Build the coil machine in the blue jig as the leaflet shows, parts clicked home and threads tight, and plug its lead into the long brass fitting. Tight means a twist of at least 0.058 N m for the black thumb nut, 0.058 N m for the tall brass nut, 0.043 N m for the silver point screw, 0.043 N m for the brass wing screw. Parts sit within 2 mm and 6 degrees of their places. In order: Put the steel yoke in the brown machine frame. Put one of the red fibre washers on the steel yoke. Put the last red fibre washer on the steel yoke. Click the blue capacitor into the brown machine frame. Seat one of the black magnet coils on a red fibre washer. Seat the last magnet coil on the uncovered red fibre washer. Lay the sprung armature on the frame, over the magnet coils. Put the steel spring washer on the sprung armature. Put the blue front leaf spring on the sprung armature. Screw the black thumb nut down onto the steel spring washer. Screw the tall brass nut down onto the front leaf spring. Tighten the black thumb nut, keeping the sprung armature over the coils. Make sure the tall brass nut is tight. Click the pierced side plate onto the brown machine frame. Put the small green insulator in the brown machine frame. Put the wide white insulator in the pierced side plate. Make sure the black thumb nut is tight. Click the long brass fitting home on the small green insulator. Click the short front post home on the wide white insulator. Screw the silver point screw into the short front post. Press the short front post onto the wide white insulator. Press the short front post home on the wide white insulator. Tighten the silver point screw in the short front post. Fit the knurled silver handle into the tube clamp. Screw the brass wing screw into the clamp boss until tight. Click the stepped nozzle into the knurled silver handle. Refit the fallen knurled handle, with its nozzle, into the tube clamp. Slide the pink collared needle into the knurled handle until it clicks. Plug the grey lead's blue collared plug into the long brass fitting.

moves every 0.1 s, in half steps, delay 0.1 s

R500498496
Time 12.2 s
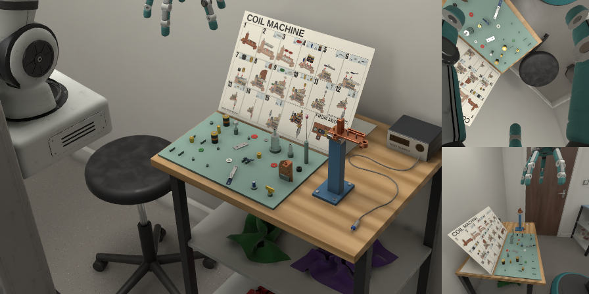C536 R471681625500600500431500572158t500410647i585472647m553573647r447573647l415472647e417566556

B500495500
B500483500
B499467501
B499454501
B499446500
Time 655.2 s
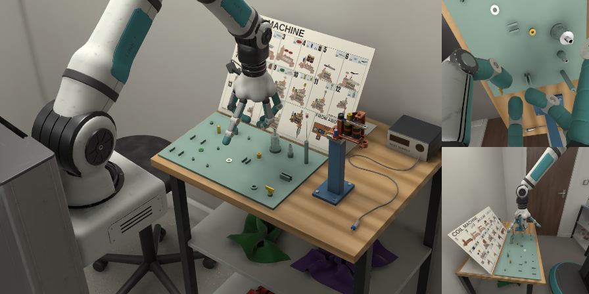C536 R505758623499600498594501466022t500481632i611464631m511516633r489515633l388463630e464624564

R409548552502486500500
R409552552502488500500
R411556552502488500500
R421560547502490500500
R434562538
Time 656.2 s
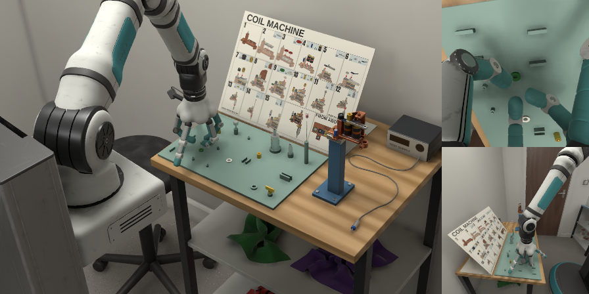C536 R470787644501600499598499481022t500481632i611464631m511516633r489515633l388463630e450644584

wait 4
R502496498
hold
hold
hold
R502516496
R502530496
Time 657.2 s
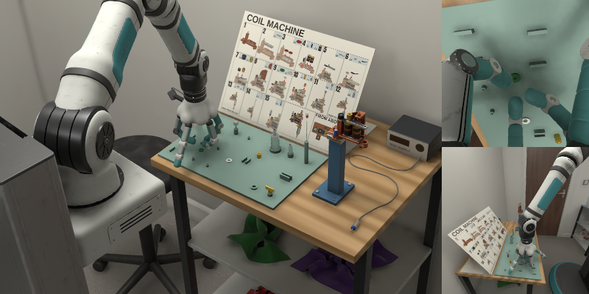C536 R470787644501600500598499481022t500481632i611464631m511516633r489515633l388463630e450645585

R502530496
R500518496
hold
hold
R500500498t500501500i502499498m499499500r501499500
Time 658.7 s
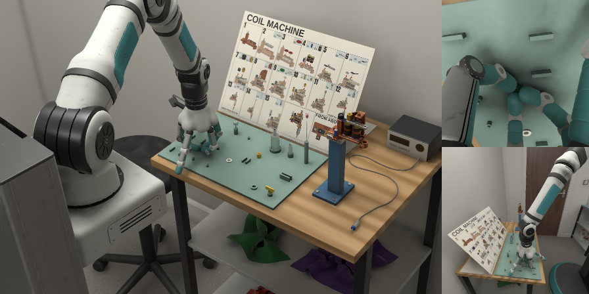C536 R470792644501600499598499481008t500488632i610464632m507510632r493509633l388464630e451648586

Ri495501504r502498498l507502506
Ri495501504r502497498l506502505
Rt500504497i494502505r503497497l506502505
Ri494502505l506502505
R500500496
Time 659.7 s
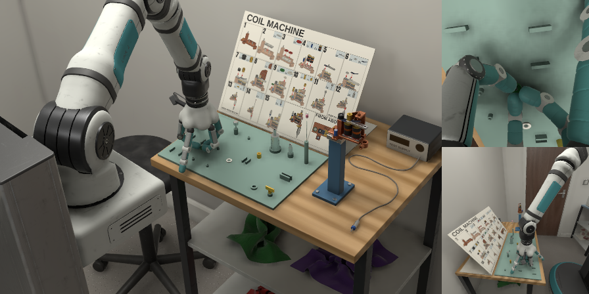C536 R473788642501600500598499481008t500488632i600467640m507510632r493509633l400467640e452644584

R561450444500490500500
R576446433498480500500
R584444431498472500500
R588444434498464500500i498501501
R590442438496458500500
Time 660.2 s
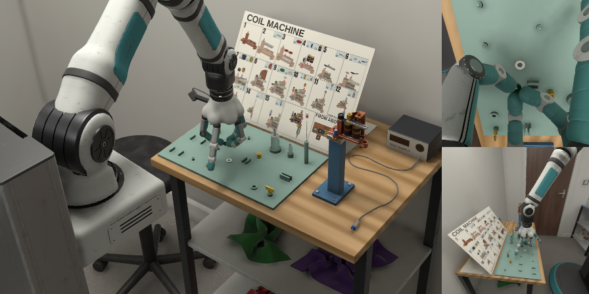C536 R493774626500600500600500501008t500488632i598468641m507510632r493509633l400467640e462631572

R592444442496454500500
R595444446496452498500i497501501
R597444448496450498500
R599442448496450498500i497501502
R599444448496450498500i496502502
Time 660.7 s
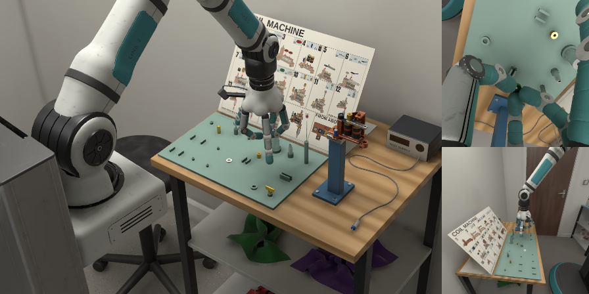C536 R518760611502600497590500545008t500488632i594469643m507510632r493509633l400467640e470624559

R597444452498452498500
R597446452498456498500
R597446452498460498500
R591450454498466498500
R582458461498474498500
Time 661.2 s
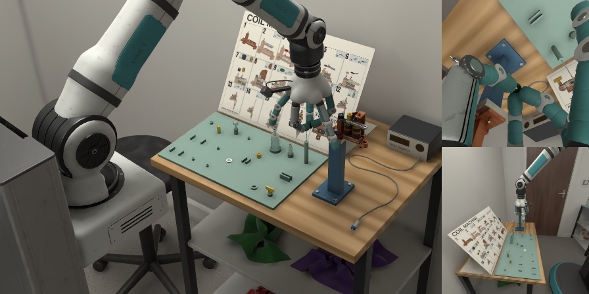C536 R544746599504600496566500575008t500488632i590471645m507510632r493509633l400467640e477622549

R556478470500484498500
R533496482500492498500
R513502491
hold
hold
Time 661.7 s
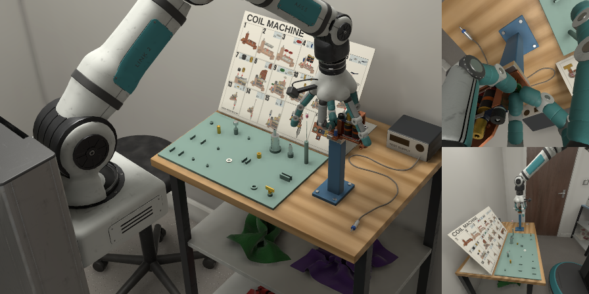C536 R553743595505600496559500581008t500488632i590471645m508510633r493509632l400467640e481624547

hold
hold
hold
R498500498
hold
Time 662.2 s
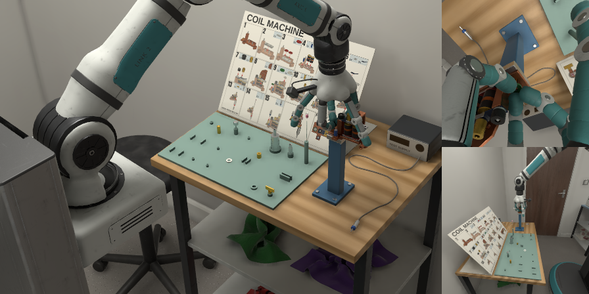C536 R553743595505600496559500580008t500488632i590471645m508510633r493509632l400467640e481624547

hold
hold
R500502496
R500504496
R500506496
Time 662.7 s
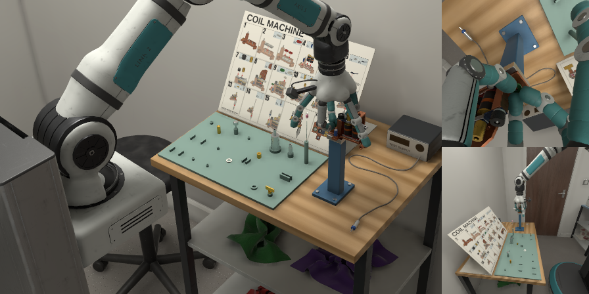C536 R552744595505600496559500580008t500488632i590471645m508510633r493510632l400467640e481624547

R500504496
R500504496
hold
R500502498
hold
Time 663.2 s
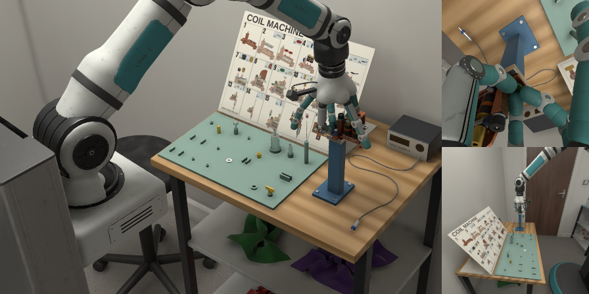C536 R553745595505600496559500580008t500488632i590471645m508510633r494510632l400467640e481625548

hold
hold
R500500496
R500502496
R498504496
Ri499500500m496497497
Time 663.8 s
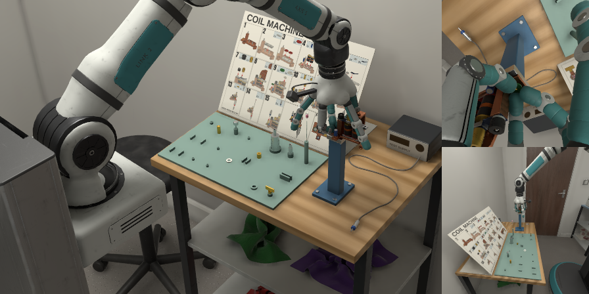C536 R553746595505600496559500580008t500488632i590471645m508510633r494510632l400467640e481625548

R500502498
hold
hold
hold
Rt500502499m498498499r501498499
Rt500500499m500499500r501500500
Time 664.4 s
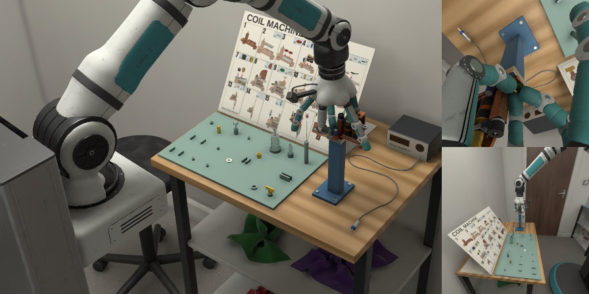C536 R553746595505600496559500580008t500488632i589471645m508510633r493510632l400467640e481625548

Rt500499500m500501500r500501500
Rm501501500r499501500
Rt500498500m501502500r498501500
Rt500496500i510497495m502503500r496504500l494498496
Rt500496500
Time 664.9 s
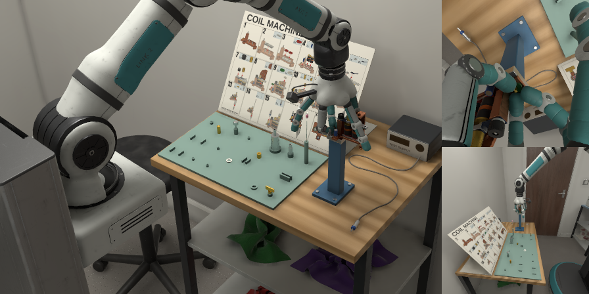C536 R553747595505600496559500580011t500487632i589471645m509511633r493511632l400467640e481625548

Ri509497495r496504500
hold
Rr499500500
Ri507498495l496499496
Ri509497493
Ri509497493
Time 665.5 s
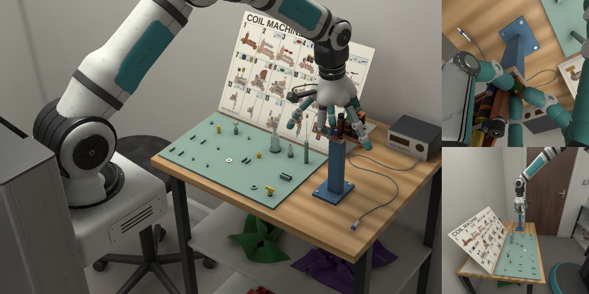C536 R553747595505600496559500580018t500483632i602467638m510513633r489514632l396466637e482625548

Ri506498495
Rl495498496
R496484500t500497501i503499498m501503500r499502501
R490460503l496499497
R471464510500496500500t500497500i502499498r499502500l496499496
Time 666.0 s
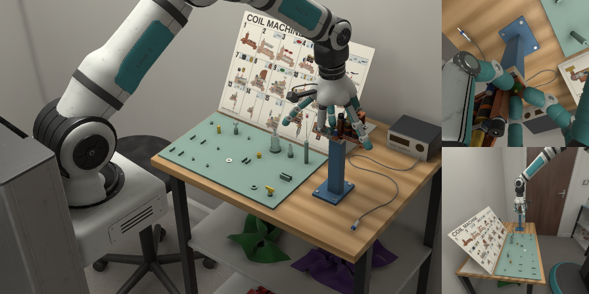C536 R552744595505600496559500580020t500482633i611464631m511514633r489515633l393465635e480623547

R439502518500492500500i501499499m501501500l496499496
R415540523500490502500
R407558526502486502500
R407562526502484502500
R407564526502482504500
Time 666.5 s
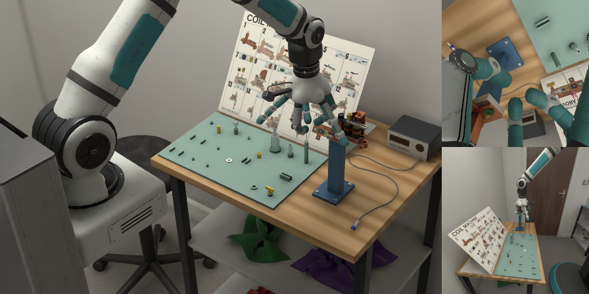C536 R534750601505600497552500586024t500480632i612463629m512516633r488516632l393465634e473620552

R408564528502480504500
R410564532502478504500
R412562540502478504500
R415560548502480502500
R419560555502480502500
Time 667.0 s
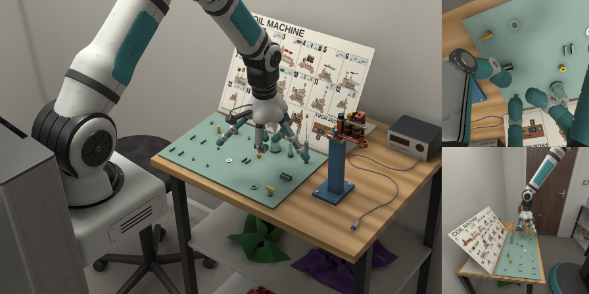C536 R512766610503600499537500593024t500480632i612463629m512516633r488516632l393465634e469624560

R426558563502482504500
R434554564502484504500
R442550560502488502500
R455542547502492502500
R472532528
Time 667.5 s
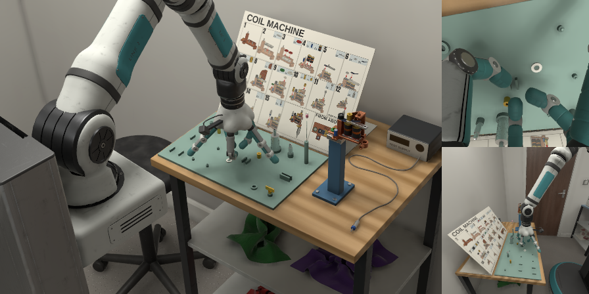C536 R493782626501600500522500598024t500480632i612463629m512516633r488516632l393465634e463636574

R487520513502498500500
R494506502502498500500
hold
R502496498
hold
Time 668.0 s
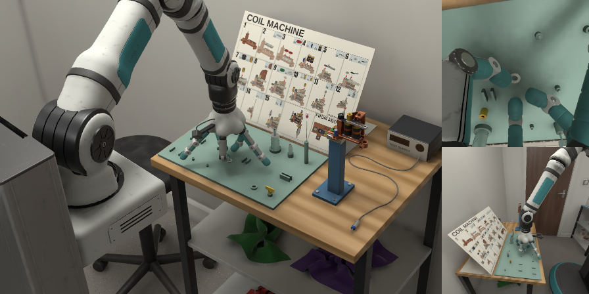C536 R489787631500600501519499598024t500480632i612463629m512516633r488516632l393465634e462641578

R502508498
R502524496
R502530496
R500522496
R500510498
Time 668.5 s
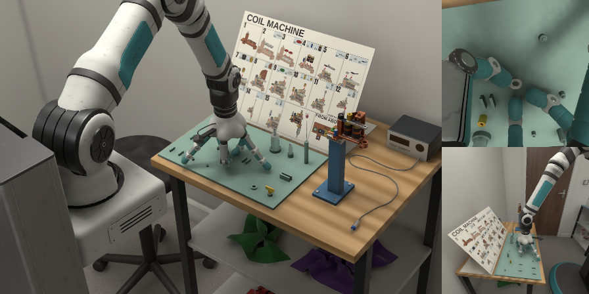C536 R489792631500600500519499598024t500480632i612463629m512516633r488516632l393465634e463645579

hold
Rl496498496
Rl495498495
hold
Rt500503500m498498500r502497500l495499495
Rt500504500m497496500r503496500l496499496
hold
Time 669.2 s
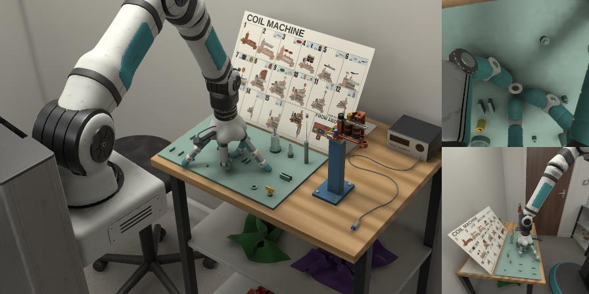C536 R489792631501600501519499598021t500481632i612463629m511515632r489515632l391464633e463645580

Rt500504500m497496500r503496500
Rt500504501m497496501r503496501
Rt500504501
Rt500504500m497496500r503496500
Rt500501498m499499498r501499498
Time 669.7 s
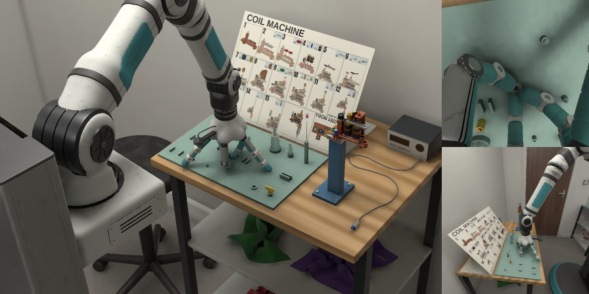C536 R489792631501600501520499598010t500486633i612463629m507510633r492510633l391464633e463645580

Rt500503497i496501503m498498497r502497497l498500499
Ri494502505l501500500
Ri494502505r502498498l502501502
Ri495502504l504501503
Ri494502504l506502505
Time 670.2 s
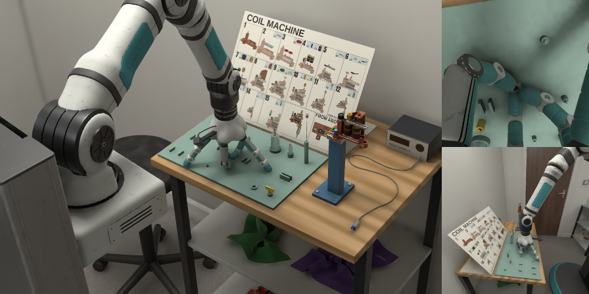C536 R489792631500600501519499598010t500486632i608465633m508510632r493510633l392465633e463645580

Ri494502505l504501503
Ri495502504l504501503
R500498498l505501504
R500490498t500504497i494502505m497497497r502497497l506502505
R504478494500502500500
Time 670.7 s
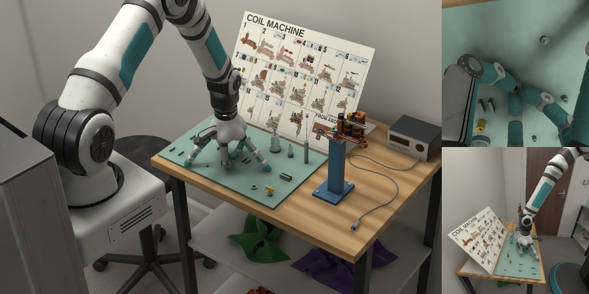C536 R489792631500600500519500598010t500487632i606466635m508510633r493510633l393465635e463645579

R511464489500504500500t500505496i494502504m497496496r503496496
R527446476500510500500i494502504r503496497l503501502
R546432461500518500500i494502504
R563422450500526500500i493502504
R573418445500530500500m496496497l502501501
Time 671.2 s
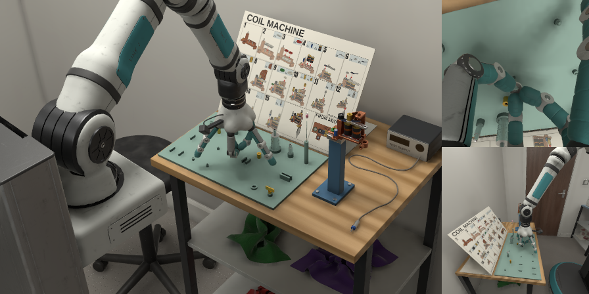C536 R497779625500600500529499596010t500487632i597468641m508510632r493510632l400468640e464636574

R577416443500530500500l503501502
R576418441500528500500i497501502l504501502
R578420441500520500500i497501501l504501502
R578420439
R580420441498502500500l504501502
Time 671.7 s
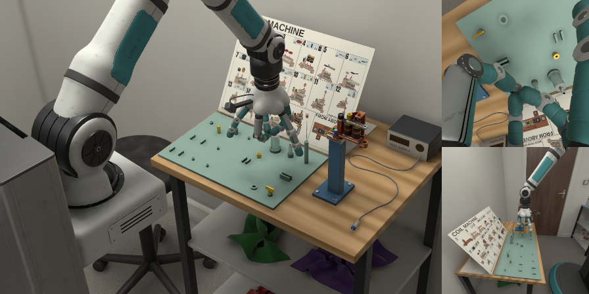C536 R517758610500600501550499586010t500487632i591470645m507510633r493510633l405469642e469622558

R583422443i499500500l504501502
R587426444
R589426446
R591430448m496496496l502501501
R595434452
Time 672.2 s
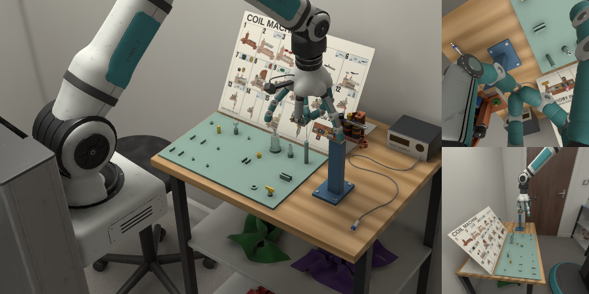C536 R543736594500600501550499586010t500487632i589471645m507510633r493510633l409470644e474616543

R597444456
R594452460
R574472469
R545496481
R519510491
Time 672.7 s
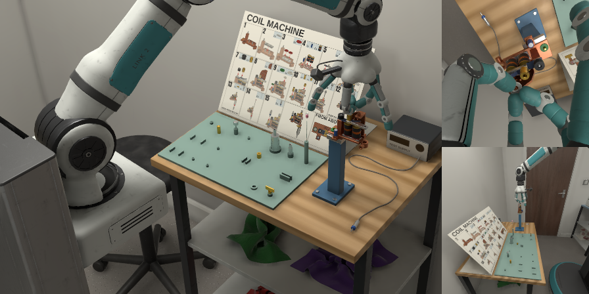C536 R564727585500600500550500586010t500487632i589471645m507510633r493510633l410471645e483621539

R506506496
hold
R498498498
hold
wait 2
R498498500
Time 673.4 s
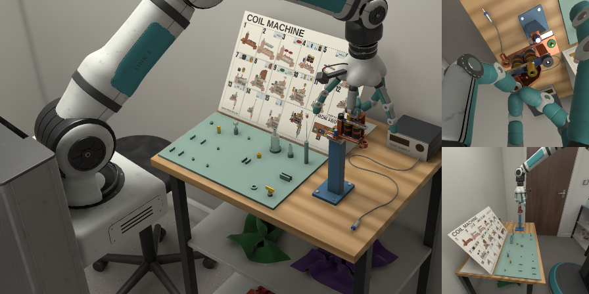C536 R565728585500600500551500586010t500487632i589471645m507510633r493510633l410471645e483622540

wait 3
R500502496
R500504496
R500504496
R498502498
R498502498
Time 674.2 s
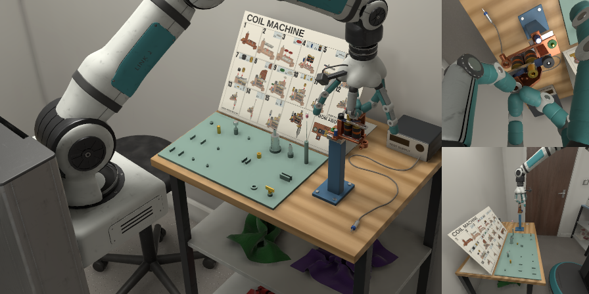C536 R565729584500600500550500586010t500487632i589471645m507510633r493510633l410471645e484622540

R498504498
hold
hold
hold
Rt500505497m496495495l501500500
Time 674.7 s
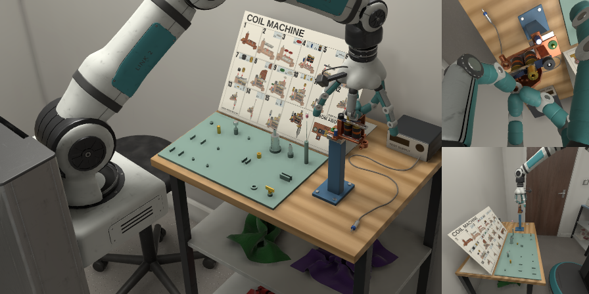C536 R565730585500600500550500586010t500487632i589471645m507510633r493510633l410471645e484622540

hold
hold
R498500498
R498502498
hold
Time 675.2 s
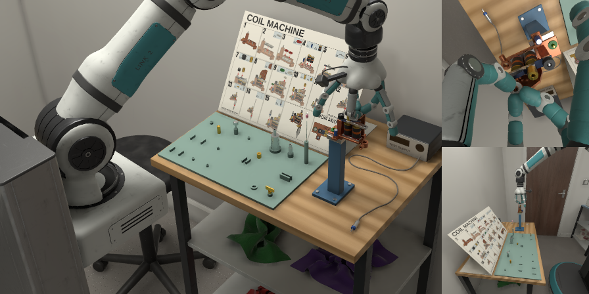C536 R565730585500600500551500586010t500487632i589471645m507510633r493510633l411471645e484622540

hold
R498500498
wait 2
Rt500503497m497496496r502497497
Rt500501499m499499499r501499499
Rt500499500m500501500r500501500
